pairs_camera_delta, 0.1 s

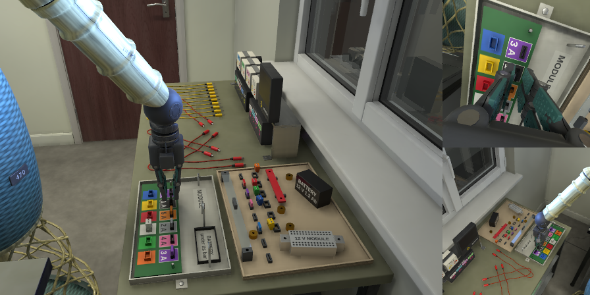R -131 106 911, -1 86 52, 99 -6 11, 16. Base. Camera 620, 0 -86 -51

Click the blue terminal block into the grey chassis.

position x=+21 y=-29 z=-16 rotation rx=+0.0 ry=+5.1 rz=+3.0 | base forward=+0 left=+0 turn_left=+0.0
